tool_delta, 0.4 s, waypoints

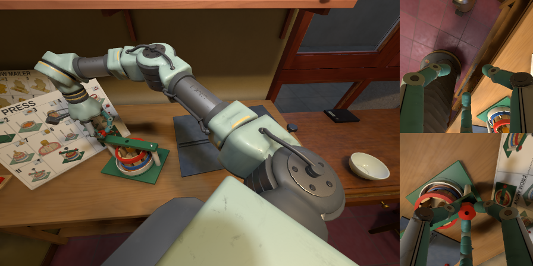R -376 411 397, 1 100 -1, -29 1 96, 26, tips 0 -20 146, 20 11 146, -17 9 146. L -529 364 -11, 0 100 0, -86 0 51, 60, tips 0 38 147, 33 -19 147, -33 -19 146. Base. Head -49 46. Camera 582, 0 72 69, 100 0 0

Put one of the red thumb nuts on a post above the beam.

R500500504500500500485t500512495i485492493m514490492 L500500500500500500499t500500500i500500500m500500500 B500500500
